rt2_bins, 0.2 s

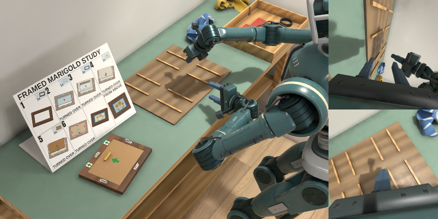R 584 -115 903, 47 -17 -87, -35 -94 0, 0. L 422 -15 878, 90 -36 -25, 23 -9 97, 50. Base. Camera -116 1326 2073, 36 -64 -67, -85 -52 4

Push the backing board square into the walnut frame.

0 128 128 128 128 128 128 255 128 128 128 128 128 128 139 128 133 130
